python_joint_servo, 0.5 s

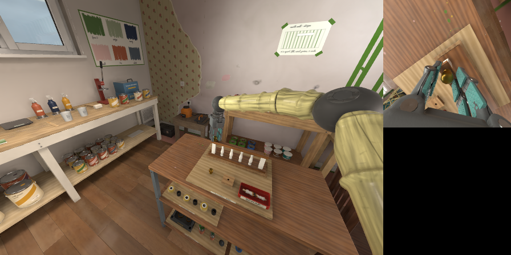R joints 117 5 56 69 -52 -73 21, 864 110 951, 0 1 -100, 49 -87 -1, 35. Torso joints 533. Camera 137 29 1409, 83 28 -47, 32 -95 0
arm.servo_j([2.035, 0.086, 0.978, 1.208, -0.910, -1.277, 0.374])
arm.gripper.move(0.035)
torso.move(0.533)

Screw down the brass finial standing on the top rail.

arm.servo_j([1.962, 0.125, 1.112, 1.202, -1.043, -1.355, -0.597])
torso.move(0.532)
